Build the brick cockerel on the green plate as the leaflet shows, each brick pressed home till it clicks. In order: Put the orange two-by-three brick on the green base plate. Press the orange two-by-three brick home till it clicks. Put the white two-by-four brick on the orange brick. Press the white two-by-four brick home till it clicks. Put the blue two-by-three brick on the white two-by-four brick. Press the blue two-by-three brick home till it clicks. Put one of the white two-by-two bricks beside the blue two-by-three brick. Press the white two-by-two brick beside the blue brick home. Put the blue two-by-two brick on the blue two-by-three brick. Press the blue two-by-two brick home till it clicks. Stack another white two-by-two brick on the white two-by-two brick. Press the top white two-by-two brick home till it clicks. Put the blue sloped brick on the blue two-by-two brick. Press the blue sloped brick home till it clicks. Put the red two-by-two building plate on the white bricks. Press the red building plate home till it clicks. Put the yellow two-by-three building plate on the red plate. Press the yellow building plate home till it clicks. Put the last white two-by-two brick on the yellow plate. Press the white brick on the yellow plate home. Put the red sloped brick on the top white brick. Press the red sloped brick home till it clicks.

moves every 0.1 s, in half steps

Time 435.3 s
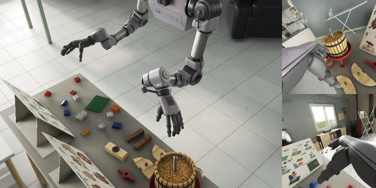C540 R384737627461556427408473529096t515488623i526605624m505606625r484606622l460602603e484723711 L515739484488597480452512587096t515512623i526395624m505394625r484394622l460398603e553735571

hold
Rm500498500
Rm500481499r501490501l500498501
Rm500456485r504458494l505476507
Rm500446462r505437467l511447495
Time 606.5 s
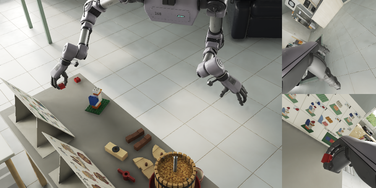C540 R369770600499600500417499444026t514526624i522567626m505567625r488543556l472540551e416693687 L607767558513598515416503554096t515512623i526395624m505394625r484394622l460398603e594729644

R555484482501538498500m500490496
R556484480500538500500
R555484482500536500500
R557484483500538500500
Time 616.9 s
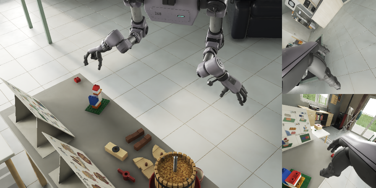C540 R417744611476594474410488542070t515504624i524589626m505589625r489540566l473537560e484728684 L607767558513598515416503554096t515512623i526395624m505394625r484394622l460398603e594729644

done
